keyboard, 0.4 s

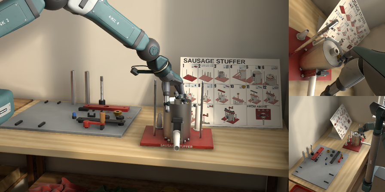R 117 386 1366, 19 97 -17, 65 0 76, 65, tips 15 -8 124, 15 100 125, 6 44 74. Base. Camera 1391, 0 25 97, 100 -1 0

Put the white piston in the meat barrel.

> d3 r1 w4
